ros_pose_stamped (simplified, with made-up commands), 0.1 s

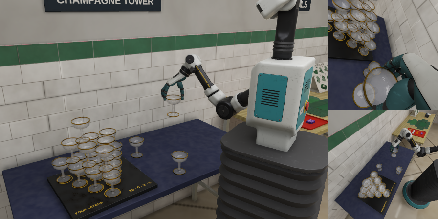R 573 -205 379, 0 0 -100, 77 64 0, 79, tips 15 1 125, 21 95 126, 4 95 125, -12 92 122, -28 94 108. Base. Camera -253 1005 825, 56 -76 -33, -81 -59 0
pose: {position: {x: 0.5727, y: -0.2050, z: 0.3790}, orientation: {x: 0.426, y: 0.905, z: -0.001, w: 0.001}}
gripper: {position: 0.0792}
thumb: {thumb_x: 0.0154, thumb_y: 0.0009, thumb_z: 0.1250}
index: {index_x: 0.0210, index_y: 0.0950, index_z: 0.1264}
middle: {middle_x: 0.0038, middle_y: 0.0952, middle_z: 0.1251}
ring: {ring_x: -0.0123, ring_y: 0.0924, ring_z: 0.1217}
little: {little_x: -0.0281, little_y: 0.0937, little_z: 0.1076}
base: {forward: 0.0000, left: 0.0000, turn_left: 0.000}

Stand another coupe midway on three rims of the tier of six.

pose: {position: {x: 0.5721, y: -0.2051, z: 0.3796}, orientation: {x: 0.426, y: 0.905, z: 0.000, w: 0.001}}
gripper: {position: 0.0641}
thumb: {thumb_x: 0.0176, thumb_y: 0.0358, thumb_z: 0.1230}
index: {index_x: 0.0202, index_y: 0.0748, index_z: 0.1275}
middle: {middle_x: 0.0041, middle_y: 0.0828, middle_z: 0.1242}
ring: {ring_x: -0.0123, ring_y: 0.0922, ring_z: 0.1217}
little: {little_x: -0.0281, little_y: 0.0937, little_z: 0.1077}
base: {forward: 0.0012, left: 0.0002, turn_left: 0.007}
